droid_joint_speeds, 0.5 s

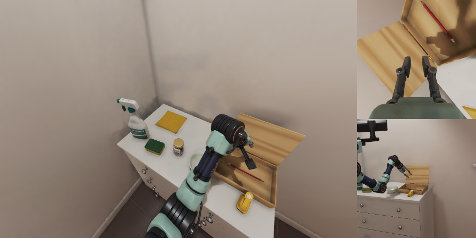R joints -24 45 91 -21 -100 -58, 621 182 150, 64 -11 -76, -71 29 -64, 28. Torso joints 164. Base. Camera 237 72 598, 33 62 -71, 89 -47 0

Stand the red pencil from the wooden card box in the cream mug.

[-0.20, 0.07, -0.51, -0.58, -0.13, -1.00, 0.71, 0.000, 0.000, 0.000, 0.000]
